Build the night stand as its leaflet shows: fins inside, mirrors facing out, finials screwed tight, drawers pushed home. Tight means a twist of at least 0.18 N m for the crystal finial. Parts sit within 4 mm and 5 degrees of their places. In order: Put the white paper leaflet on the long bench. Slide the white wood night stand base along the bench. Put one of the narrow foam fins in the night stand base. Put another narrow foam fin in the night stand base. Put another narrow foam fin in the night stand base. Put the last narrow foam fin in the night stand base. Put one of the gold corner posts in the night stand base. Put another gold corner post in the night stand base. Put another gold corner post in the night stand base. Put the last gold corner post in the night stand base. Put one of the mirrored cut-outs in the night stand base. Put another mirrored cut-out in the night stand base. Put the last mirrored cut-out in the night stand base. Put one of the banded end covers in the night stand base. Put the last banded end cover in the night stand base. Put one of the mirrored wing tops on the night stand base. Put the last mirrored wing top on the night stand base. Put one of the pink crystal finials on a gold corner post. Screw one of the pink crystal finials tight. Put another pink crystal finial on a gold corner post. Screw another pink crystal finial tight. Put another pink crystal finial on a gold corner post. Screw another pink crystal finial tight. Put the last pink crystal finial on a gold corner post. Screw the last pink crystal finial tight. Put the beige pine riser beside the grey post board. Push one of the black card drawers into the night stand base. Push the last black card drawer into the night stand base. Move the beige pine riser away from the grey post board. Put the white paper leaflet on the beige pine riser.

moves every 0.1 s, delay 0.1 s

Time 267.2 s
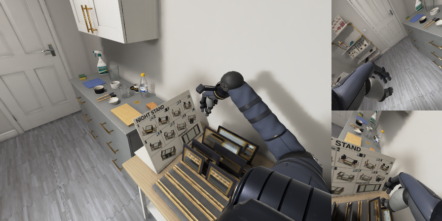C535 R547599393499600501479499598018t515531625i524563625m506563625r490540566l478539559e596593317 L366578327495600503575506434017t515469625i524437626m506437626r490460566l478461559e382543229 E457535

R494458488500473500500
R492462484500465500500
R491471481499461500500
R490481480499460500500
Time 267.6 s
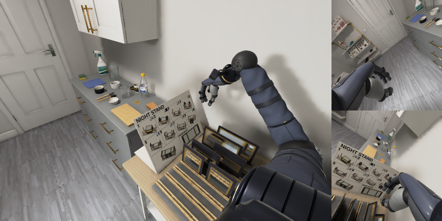C535 R544582388499600501440499580018t515531625i524563625m506563625r490540566l478539559e595586322 L366578327495600503575506434017t515469625i524437626m506437626r490460566l478461559e382543229 E457535

R489490480500460500500
R489497480500461500500
R490504479499461500500
R490510479499460500500e501491503
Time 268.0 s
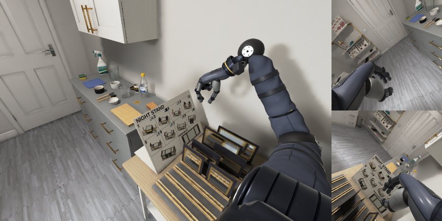C535 R540578379499600501405499533018t515531625i524563625m506563625r490540566l478539559e595582325 L366578327495600503575506434017t515469625i524437626m506437626r490460566l478461559e382543229 E457535

R489518480499460500500
R489526480500461500500
R490537480500461500500e502497499
R491547482500462500500e504494498
